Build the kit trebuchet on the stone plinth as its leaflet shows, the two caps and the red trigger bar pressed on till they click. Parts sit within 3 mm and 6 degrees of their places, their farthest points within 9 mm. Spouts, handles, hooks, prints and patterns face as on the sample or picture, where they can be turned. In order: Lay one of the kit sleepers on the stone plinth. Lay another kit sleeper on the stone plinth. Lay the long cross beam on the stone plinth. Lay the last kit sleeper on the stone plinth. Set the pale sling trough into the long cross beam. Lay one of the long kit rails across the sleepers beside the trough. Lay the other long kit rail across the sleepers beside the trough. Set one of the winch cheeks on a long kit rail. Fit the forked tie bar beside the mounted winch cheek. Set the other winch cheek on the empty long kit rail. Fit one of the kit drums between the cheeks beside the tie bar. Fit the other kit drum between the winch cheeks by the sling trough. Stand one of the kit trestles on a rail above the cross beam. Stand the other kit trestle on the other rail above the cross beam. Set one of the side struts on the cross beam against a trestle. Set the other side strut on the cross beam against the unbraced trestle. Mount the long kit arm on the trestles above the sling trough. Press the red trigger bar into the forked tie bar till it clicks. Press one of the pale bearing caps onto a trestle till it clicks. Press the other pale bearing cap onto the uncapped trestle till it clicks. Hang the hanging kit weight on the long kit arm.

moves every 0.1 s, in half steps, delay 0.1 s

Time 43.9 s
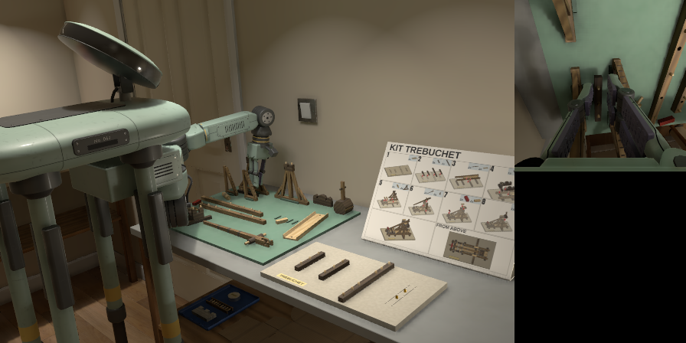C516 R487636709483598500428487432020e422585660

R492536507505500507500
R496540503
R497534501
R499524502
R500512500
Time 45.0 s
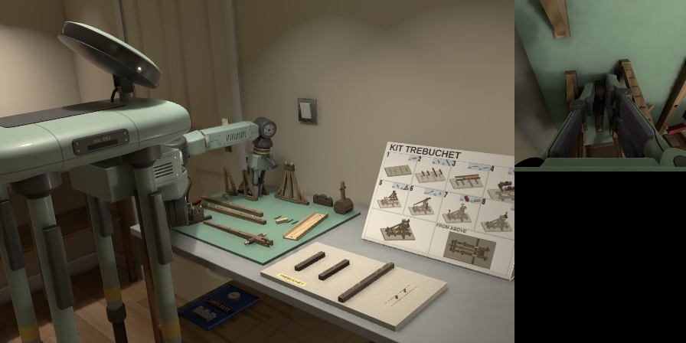C516 R485645710479598502428486432014e421589661

hold
hold
hold
R500494500
R500486500
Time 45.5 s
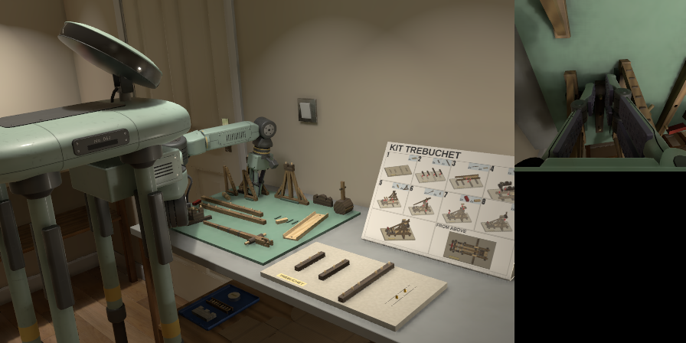C516 R485645710479598502428486432013e421589661

R500470500
R501458498
R501454498
R500458500
R499476502
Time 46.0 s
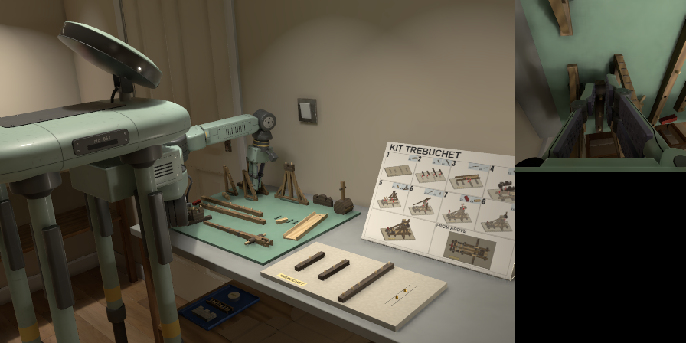C516 R486637709480598502428487432013e422585660

R500492500
hold
hold
R506468501
R513434496
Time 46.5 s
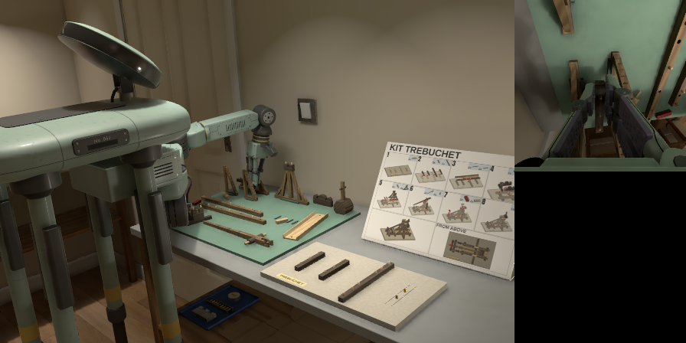C516 R486632710479598502428486432013e423583659

R525406472
R533400447
R545424415
R554462390
R557492379499498502500
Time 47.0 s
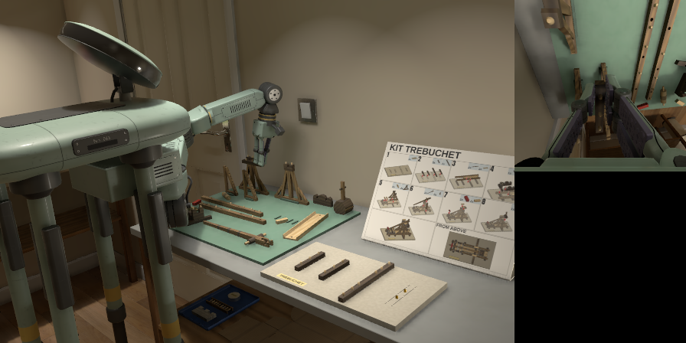C516 R495612696480598503428487432013e428573656

R556506376498496499500
R557516374498488499500
R556518376498480499500
R559520375497472501500
R558520377498468499500
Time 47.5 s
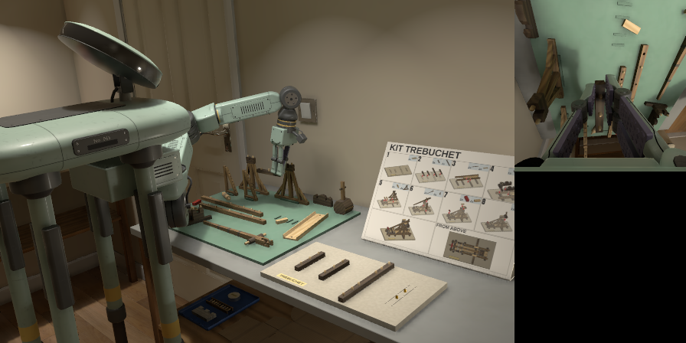C516 R510614664479598502435487425013e433570655

R559520375498464499500
R555518380498464499500
R555518380498462499500
R558520377498462499500
R557520379498462499500e568510485
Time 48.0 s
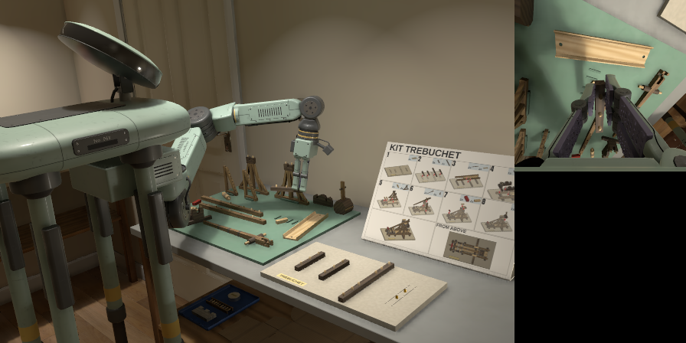C516 R526619628480598494466487407013e451567650

R556520381498464499500e571518484
R556520381499464497500e572512478
R557518379499464497500e578522475
R558518377498462499500e579522468
R557520379498462499500e577512459
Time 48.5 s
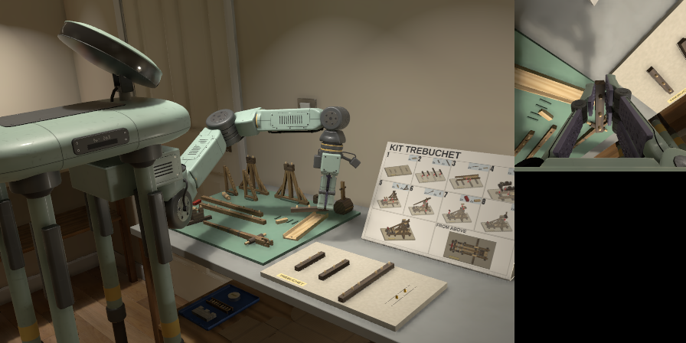C516 R541624596483598487499487401013e471572644

R556518381501464498500e579520455
R557518379501462498500e582526450
R558520377498462499500
R558518381498464499500
R558518377499462497500
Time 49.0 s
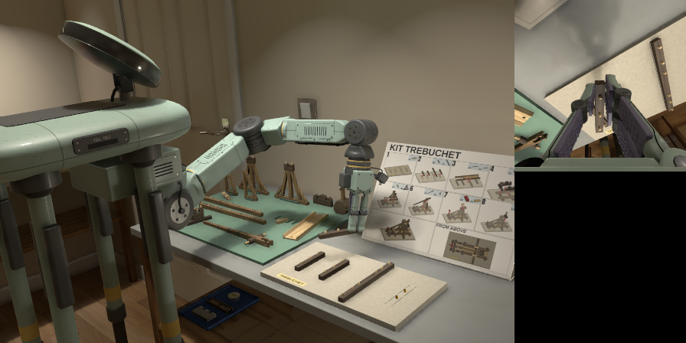C516 R556629564488598482531487406013e492575629

R556518381501462498500
R558518381501464498500
R558520381499464497500
R555526387499464497500
R548532401499468497500
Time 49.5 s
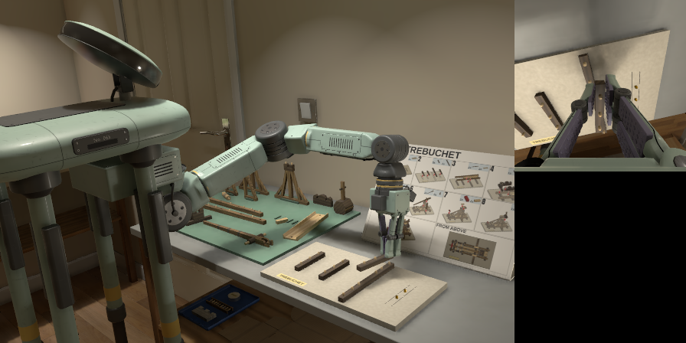C516 R571634533494598480560488421013e507577605

R537536427499476497500
R527534451499484497500
R514520478
R505506496
hold
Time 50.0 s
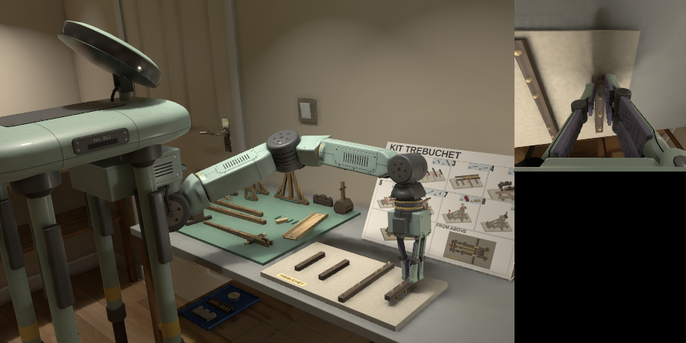C516 R577641521497598479569487429013e512580595

hold
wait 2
R502502501500498500500
R502504501502496501500
R502508501
R500510500
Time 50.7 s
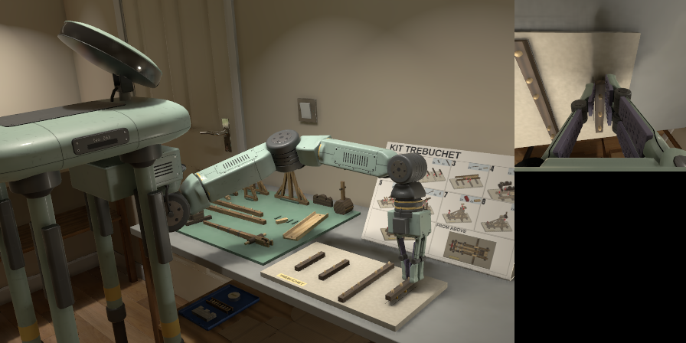C516 R577641521498598480571487430013e512580595

R500510500
R500510500
R500512500
R500514500
hold
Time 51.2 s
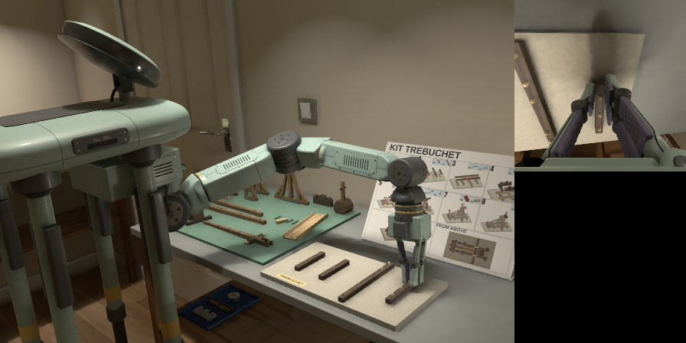C516 R577644521498598480571487430013e512582595

R500502500
R500502500500500500500
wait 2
R500502500500500500510
R500502500500500500506
hold
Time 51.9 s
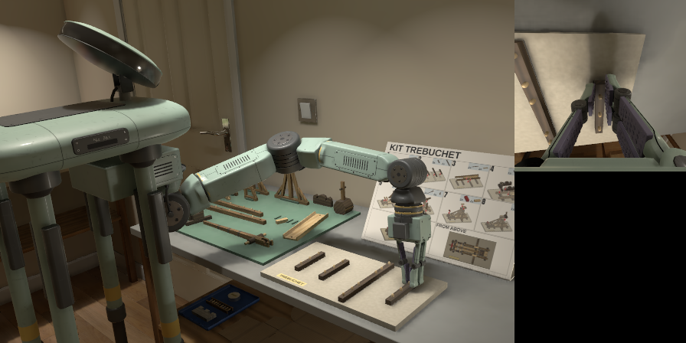C516 R577644521498598480571487430014e512581595

hold
R500496500
R500492500
R495476509
R486456527502498501500
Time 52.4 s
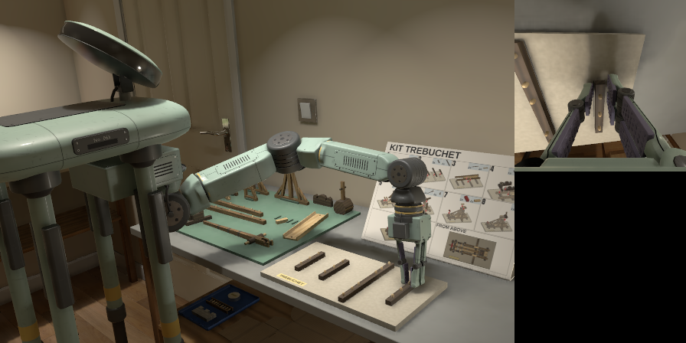C516 R577643521498598480571487430019e512581595

R468452558503496499540
R449464591505494498540e458480591
R437482614506494501540e448500611
R433494623508494502540e442514614
R431500622508492502500e432508607
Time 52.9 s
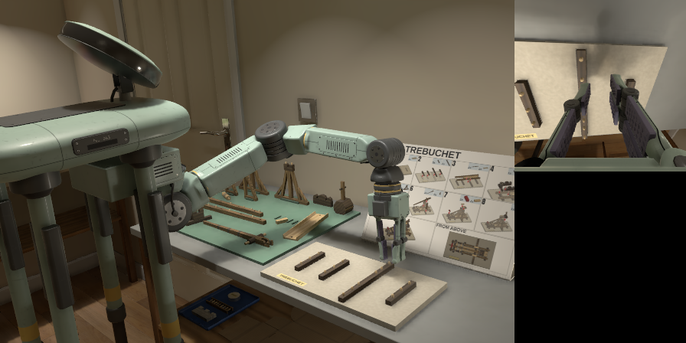C516 R565634542500599484573489433035e500577619

R430504624508492502500e423498598
R429506626508492502500
R430504624508494502500
R430504624508494502500e412524581
R429504626507492504500e407532576
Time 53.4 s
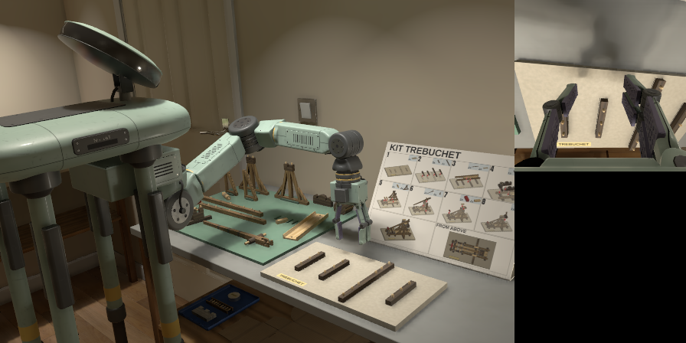C516 R547635574501600491578493437064e477577643

R433506623507492504500e400518564
R433504623508492502500e395504552
R432504620508494502500
R436504613508494502500
R447504596507494504500
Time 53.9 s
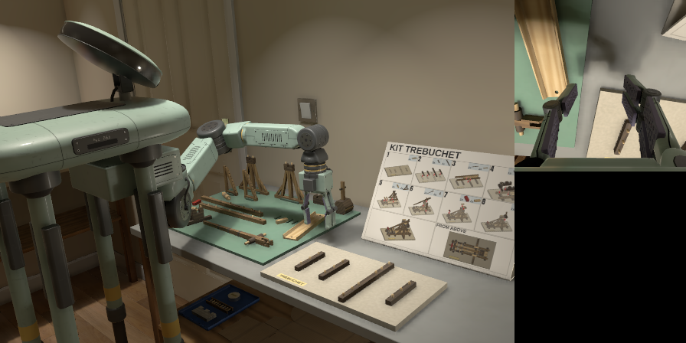C516 R529636606501600497582498442064e449580656

R460502569505496503500
R476502544
R490502520502498501500
hold
hold
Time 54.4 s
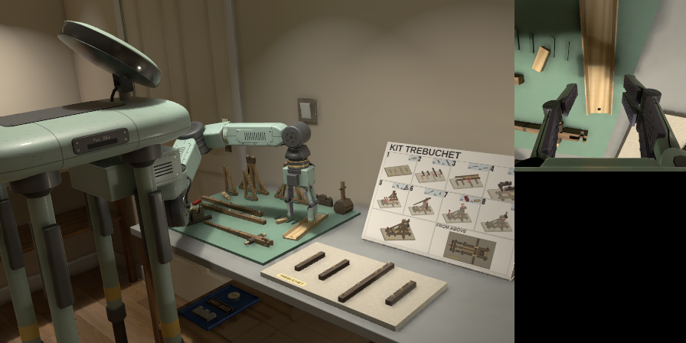C516 R521636619500600500584500445064e440580658

hold
R498512499
R496524498
R498536499
R500540500
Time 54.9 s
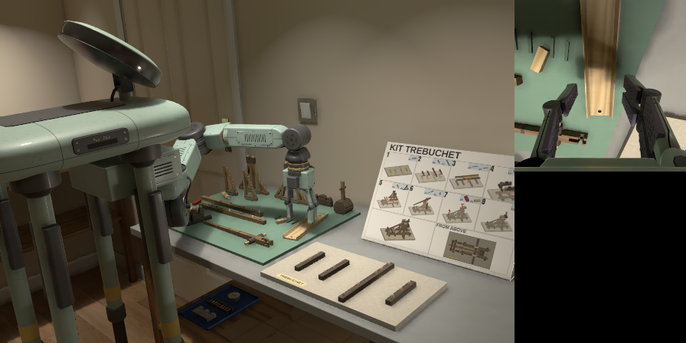C516 R521639619499600500584501445064e440581658

R500534500
R500524500
R501512498
hold
hold
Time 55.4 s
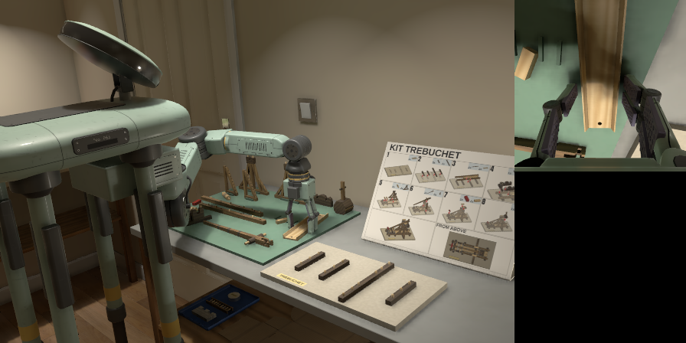C516 R521646619499600500584500445064e440584659

R500500500500502500474
hold
hold
hold
hold
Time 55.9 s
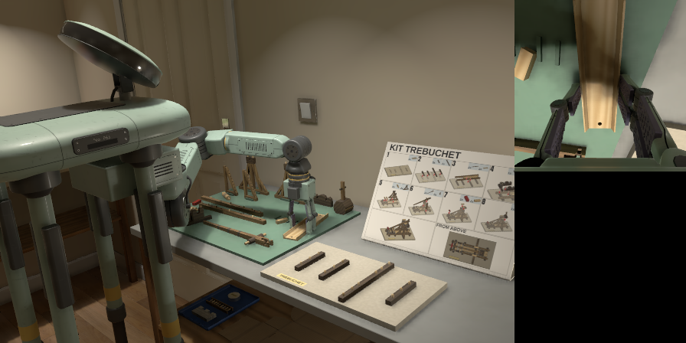C516 R521646619499600500583500444049e440584659

hold
hold
hold
R500498500
R500494500
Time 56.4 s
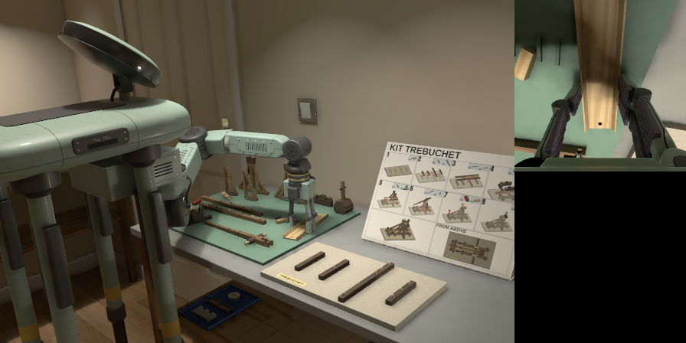C516 R521646619499600500583501444049e440584659

R500486500
R500472500
R500458500e497488496
R499454502
R500458500
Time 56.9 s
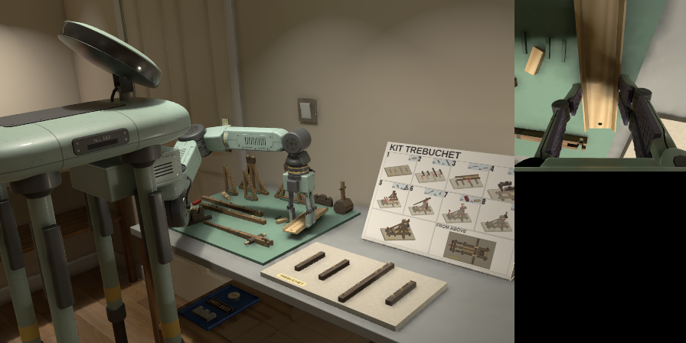C516 R521638619500600500583500444049e440581658

R500474500
R500492500500500500500
R500500500
hold
R500500496500502500500
R507498477500514500500
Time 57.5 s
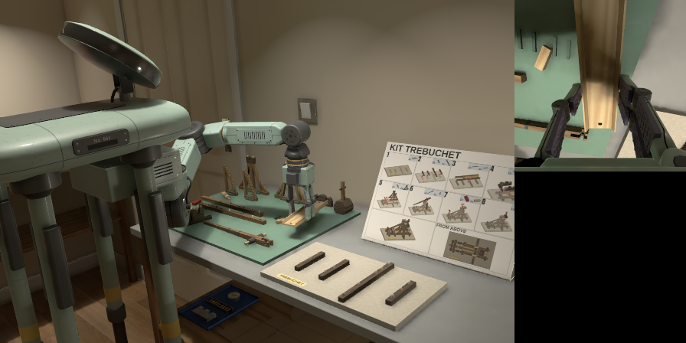C516 R521635619500600500583500444049e440580658

R516496452500528500500
R522494426500544500500
R527492408500556500500
R532492397500562500500
R533494396498564499500
